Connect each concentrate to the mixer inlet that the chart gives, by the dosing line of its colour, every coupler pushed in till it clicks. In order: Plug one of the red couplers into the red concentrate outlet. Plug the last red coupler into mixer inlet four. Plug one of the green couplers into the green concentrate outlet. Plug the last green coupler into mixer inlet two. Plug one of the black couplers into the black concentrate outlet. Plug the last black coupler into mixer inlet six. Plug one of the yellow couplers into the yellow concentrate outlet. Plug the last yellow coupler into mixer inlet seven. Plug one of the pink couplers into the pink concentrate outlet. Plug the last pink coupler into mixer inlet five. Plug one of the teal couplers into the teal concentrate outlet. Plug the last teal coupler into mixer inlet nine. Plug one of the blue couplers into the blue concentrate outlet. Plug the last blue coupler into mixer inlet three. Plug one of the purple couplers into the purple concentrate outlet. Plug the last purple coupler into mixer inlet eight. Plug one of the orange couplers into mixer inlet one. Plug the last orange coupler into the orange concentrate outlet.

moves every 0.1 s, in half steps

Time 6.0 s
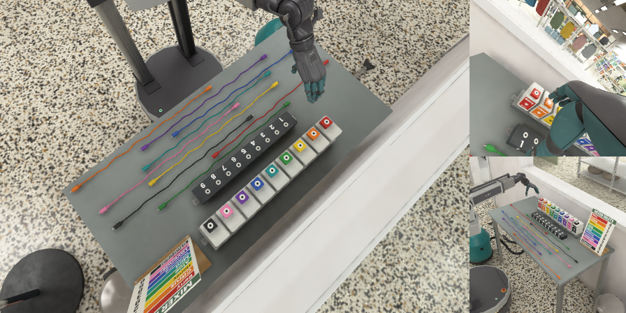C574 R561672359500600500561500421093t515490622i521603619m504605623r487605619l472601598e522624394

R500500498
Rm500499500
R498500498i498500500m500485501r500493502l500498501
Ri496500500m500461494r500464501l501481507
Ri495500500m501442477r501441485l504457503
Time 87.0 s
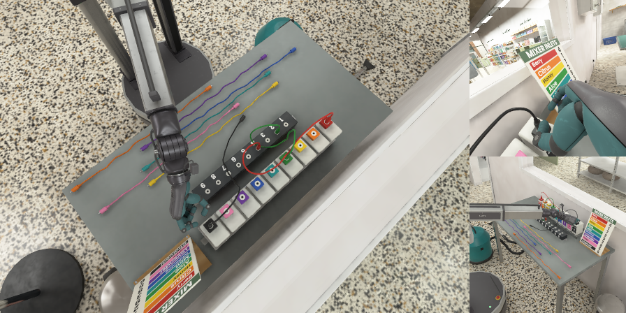C574 R479686254566559454444499417007t519528604i519566604m507533578r492529569l483531562e453656325

R464392551495492512500t498501500m500503507r500501504
R488410577495484516500i499500500m500502505r500501503l499501504
R514434603499476518500r500501503l500501502
R535460619502470520500l500501502
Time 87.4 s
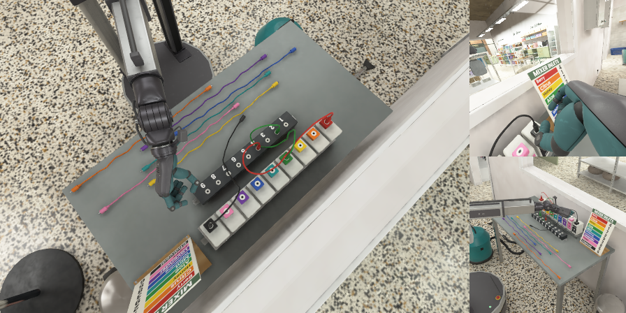C574 R476668270564565459453491412007t517529604i518566605m507536586r492531576l482532568e448640340

R545476624502466520500m500501501l500501502
R549486624502462520500r500500501
R551492624502456522500l500500501
R557496625502452522500
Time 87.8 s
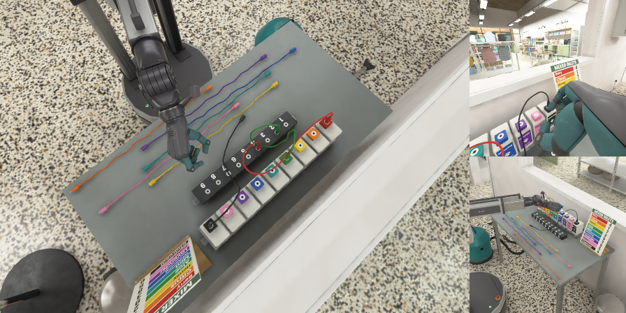C574 R484664294562574474474487404008t517529604i518566605m507536586r492531578l482533569e449633359

R557502621500450522500l501500501
R557510621501446520500
R555518620499442518500
R553534616499442516500l500500501
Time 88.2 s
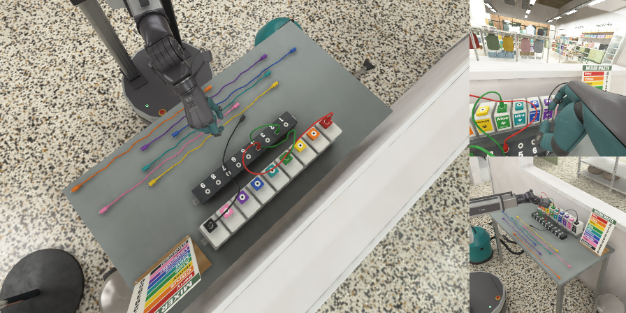C574 R495665320555583494511486402008t517529604i518566605m507537587r492531578l482533570e452631373

R552552610501442514500
R547576596505442512500
R539598575507446511500
R528618552507450509500
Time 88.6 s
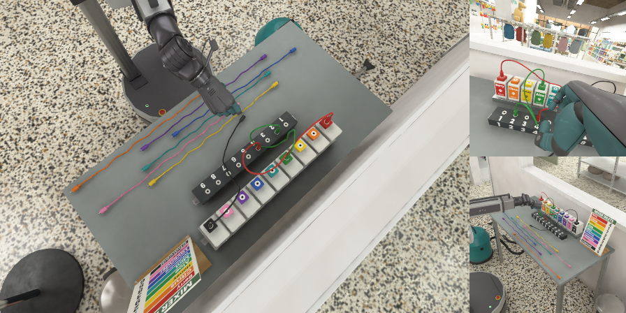C574 R505678342545588515550489414008t517529604i518566605m507537587r492531578l482532570e455640379

R518630531510454507500
R511638513512460505500
R506640502512466501500
R504634498512474499500
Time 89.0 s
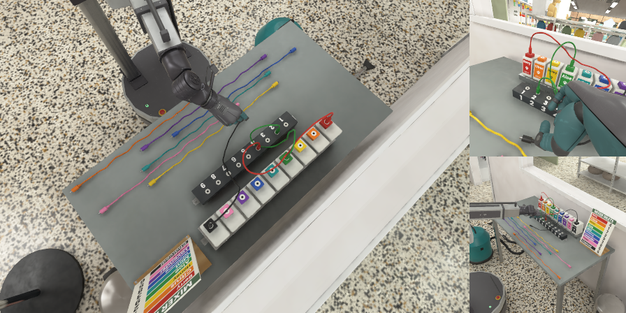C574 R508708349533588534576497435008t517529604i518566605m507537587r492531578l482532570e458661369

R500622496510480499500
R500596496506486500500
R500568498504494502500
R500538500502498502500
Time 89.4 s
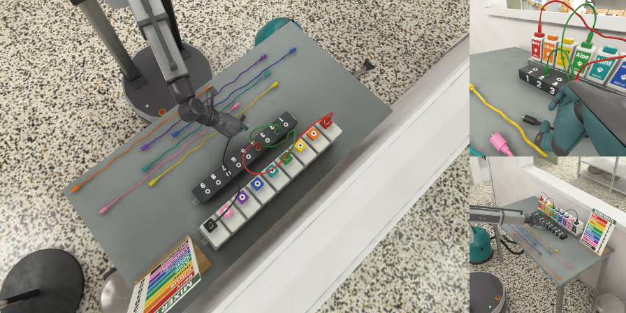C574 R508728349530586542582500443008t517529604i518566605m507537587r492531578l482532570e459679362

hold
R500500500500500500500
hold
R502500502
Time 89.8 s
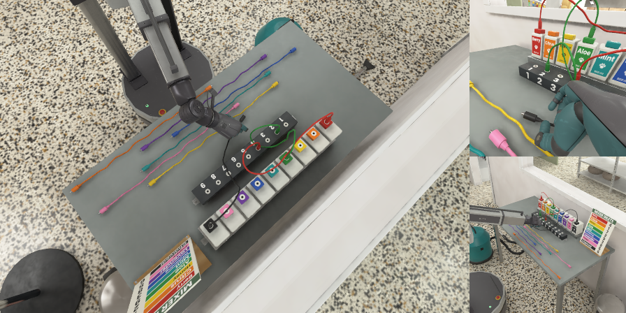C574 R508730349529586543582500443008t517529604i518566605m507537587r492531578l482532570e459681362

R513504517
R524508532
R524518532
R514528521
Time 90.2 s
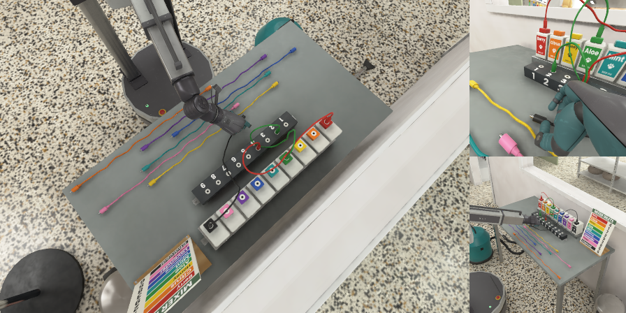C574 R512732354529586542582500443008t517529604i518566605m507537587r492531578l482532570e462682367

R507528509
R502522500
R500516498
R500512500
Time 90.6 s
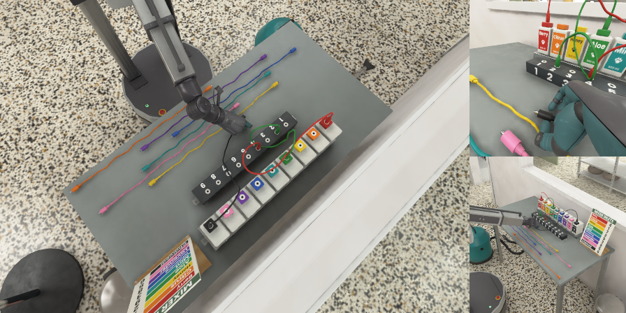C574 R513737355529586543582500443008t517529604i518566605m507537587r492531578l482532570e463686368

R500506500
hold
Rt500504500i501497500
R500506500t500505500i501495499
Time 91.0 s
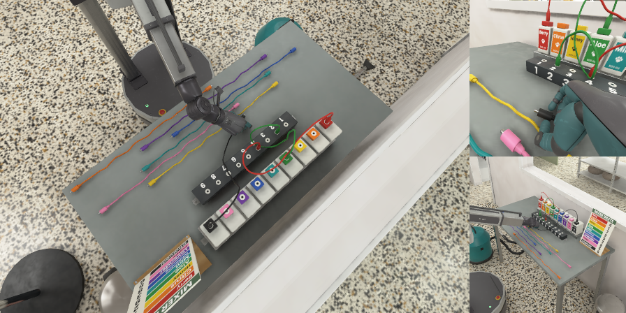C574 R513737355529586543582500443007t518529604i518566605m507537587r492531578l482532570e463686367

hold
Rt499502500i500495499
Rt499499500i500496499
Ri500496500
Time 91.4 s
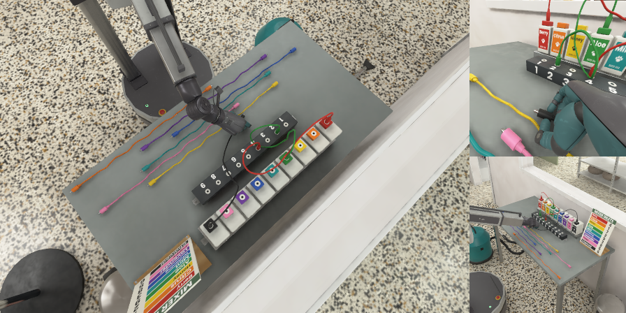C574 R512737356529586543582500443002t518531604i519560604m507537587r492531578l482532570e463687368

R502504498i500496499
Rt499501500i500499500
Rt500508497i501494496m500499498r500499498l501500499
Rt500514494i502489492m500498496r500499496l501499496
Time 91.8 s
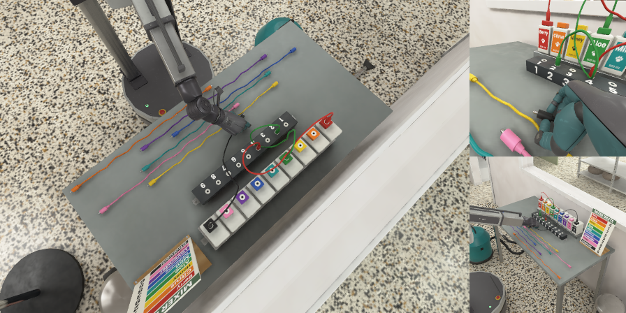C574 R513737355529586543582500443002t518530604i519558604m507537587r492531578l482532570e463687367

Rt501518492i503485490m500498496l502499496
Rm500498496r500499496l502499496
Rt500517490i500486491m500498496r500499496l502499496
Rt501517490m500498496r500499496l501499496
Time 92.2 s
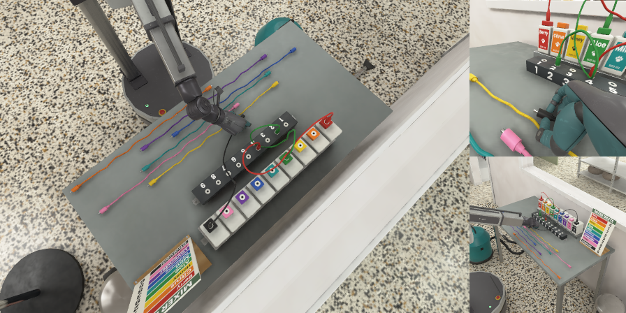C574 R513737356529586543582500443000t519534605i520556603m507534581r492530574l483531565e463687368

Rt501517489i503485490m500499496r500499496l501499496
Rt501517489m500499496r500499496l501499496
Rm500499496r500499496
Rm500499496r500499496l500500498
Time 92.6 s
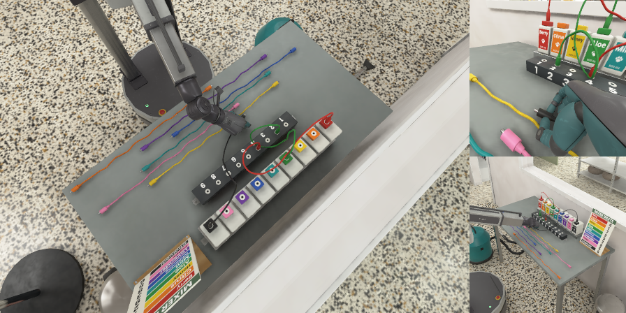C574 R513737356529586543582500443000t519534606i519556603m507532576r492528569l484530560e463687368

Rm500499496r500499496
hold
Rm500500497r500500497l500501499
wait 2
R500480498m500501498r500500497l500501499
R500456496494496498500
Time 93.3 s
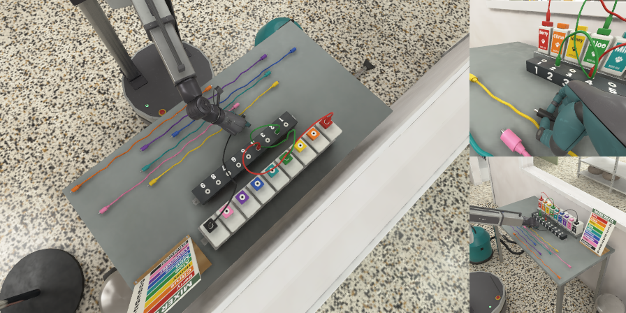C574 R513736355529586542582500443000t519534606i519557603m507532571r492528565l483531557e463685368

R499432490476488494500
R496420480461478491500
R492424469451472490500
R491434463446472492500
